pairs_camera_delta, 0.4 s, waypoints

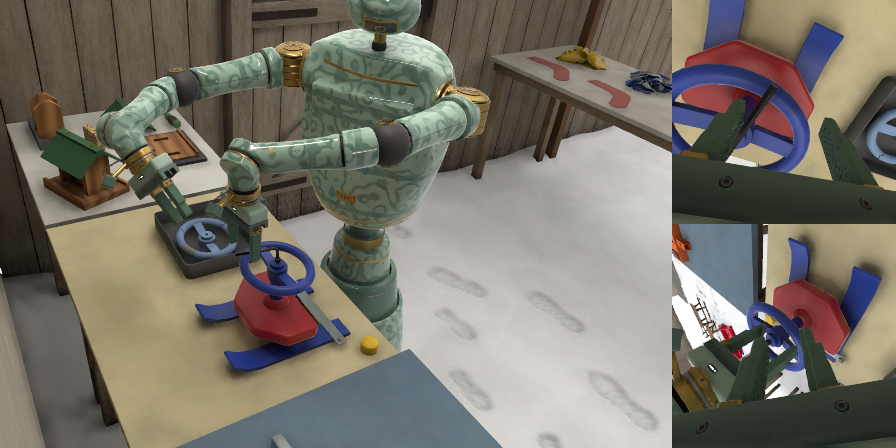R -325 -20 1256, 56 82 13, -66 35 67, 30. L -199 49 1294, -8 83 56, -65 -47 60, 70. Base. Camera 1788, 8 -83 -55

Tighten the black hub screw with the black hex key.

R: position x=+1 y=+0 z=+0 | L: position x=+36 y=-42 z=+68 rotation rx=-0.3 ry=-0.2 rz=+0.3 | base forward=+0 left=+0 turn_left=+0.0
